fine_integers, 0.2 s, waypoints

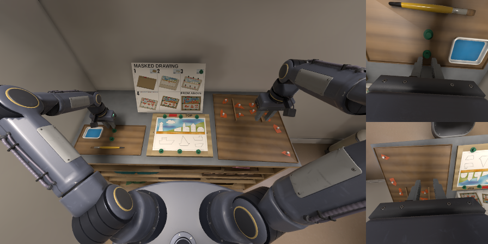R 401 -327 272, 0 0 -100, 0 100 0, 30. L 494 411 60, 0 0 -100, 2 100 0, 21. Base. Head 0 56. Camera 44 1 769, 56 0 -83, 0 -100 0
40137,-32719,27223,29,-31405,-19,3000,49430,41091,5957,335,31384,-14,2099,0,0,0,8,9759

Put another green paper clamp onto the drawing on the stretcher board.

40143,-32710,27221,95,-31432,-70,3000,49423,40995,3693,346,31439,59,2099,-1,113,3,162,9737
